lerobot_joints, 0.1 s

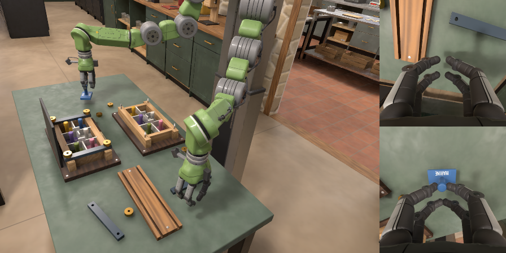R joints 18 10 55 31 140 118 -122, 564 -350 90, 0 0 -100, -43 -90 0, 13, tips 19 -15 146, 18 13 146, -18 6 144, -18 -6 144. L joints 33 29 9 66 133 130 112, 517 481 77, 0 0 -100, -98 -22 0, 10, tips 19 13 147, 18 -13 146, -18 -13 147, -18 13 146. Torso joints 825. Base. Camera 882 907 697, -51 -66 -55, -82 56 9
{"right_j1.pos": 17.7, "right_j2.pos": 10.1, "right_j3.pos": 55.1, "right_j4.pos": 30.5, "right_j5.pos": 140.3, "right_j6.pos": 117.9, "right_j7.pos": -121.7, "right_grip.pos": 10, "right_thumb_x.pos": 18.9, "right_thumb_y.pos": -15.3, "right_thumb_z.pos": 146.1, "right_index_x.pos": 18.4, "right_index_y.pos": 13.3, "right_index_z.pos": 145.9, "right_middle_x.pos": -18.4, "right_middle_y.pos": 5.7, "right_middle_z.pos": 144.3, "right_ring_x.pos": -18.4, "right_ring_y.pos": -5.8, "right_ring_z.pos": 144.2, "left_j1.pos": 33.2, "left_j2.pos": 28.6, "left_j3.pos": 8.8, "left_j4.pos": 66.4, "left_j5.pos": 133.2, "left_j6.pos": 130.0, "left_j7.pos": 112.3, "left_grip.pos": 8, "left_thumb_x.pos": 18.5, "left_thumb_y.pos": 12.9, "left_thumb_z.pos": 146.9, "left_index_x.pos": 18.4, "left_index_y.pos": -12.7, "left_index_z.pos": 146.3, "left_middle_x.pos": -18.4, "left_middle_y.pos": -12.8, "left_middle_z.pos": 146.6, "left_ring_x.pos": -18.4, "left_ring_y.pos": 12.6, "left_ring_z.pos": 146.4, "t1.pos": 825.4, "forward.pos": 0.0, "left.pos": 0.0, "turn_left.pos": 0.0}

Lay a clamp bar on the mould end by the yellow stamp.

{"right_j1.pos": 16.8, "right_j2.pos": 6.5, "right_j3.pos": 59.5, "right_j4.pos": 31.8, "right_j5.pos": 138.5, "right_j6.pos": 121.0, "right_j7.pos": -123.6, "right_grip.pos": 0, "right_thumb_x.pos": 18.9, "right_thumb_y.pos": -6.2, "right_thumb_z.pos": 142.2, "right_index_x.pos": 18.4, "right_index_y.pos": 0.3, "right_index_z.pos": 140.8, "right_middle_x.pos": -18.4, "right_middle_y.pos": -2.5, "right_middle_z.pos": 140.3, "right_ring_x.pos": -18.4, "right_ring_y.pos": 2.3, "right_ring_z.pos": 140.2, "left_j1.pos": 33.1, "left_j2.pos": 26.5, "left_j3.pos": 10.0, "left_j4.pos": 67.8, "left_j5.pos": 132.5, "left_j6.pos": 131.0, "left_j7.pos": 105.9, "left_grip.pos": 22, "left_thumb_x.pos": 18.5, "left_thumb_y.pos": 23.9, "left_thumb_z.pos": 146.9, "left_index_x.pos": 18.4, "left_index_y.pos": -24.7, "left_index_z.pos": 146.3, "left_middle_x.pos": -18.4, "left_middle_y.pos": -24.8, "left_middle_z.pos": 146.7, "left_ring_x.pos": -18.4, "left_ring_y.pos": 24.6, "left_ring_z.pos": 146.4, "t1.pos": 825.4, "forward.pos": -0.1, "left.pos": 0.1, "turn_left.pos": 0.0}
